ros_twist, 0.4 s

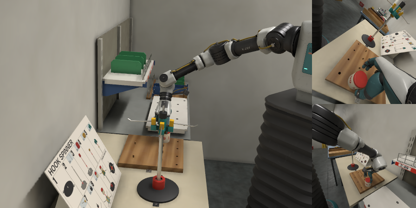R 223 -603 72, 0 0 -100, 72 69 0, 69, tips 15 5 124, 24 89 125, 7 89 125, -10 40 66, -21 39 59. Base. Camera 1223 509 764, -60 -72 -35, -78 62 6

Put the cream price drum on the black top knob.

twist: {linear: {x: 0.002, y: -0.002, z: -0.052}, angular: {x: 0.00, y: 0.00, z: 0.00}}
gripper: {position: 0.069}
thumb: {thumb_x: 0.000, thumb_y: 0.000, thumb_z: 0.000}
index: {index_x: 0.000, index_y: 0.000, index_z: 0.000}
middle: {middle_x: 0.000, middle_y: 0.000, middle_z: 0.000}
ring: {ring_x: 0.000, ring_y: 0.000, ring_z: 0.000}
little: {little_x: 0.000, little_y: 0.000, little_z: 0.000}
cmd_vel: {linear: {x: 0.000, y: 0.000}, angular: {z: 0.000}}
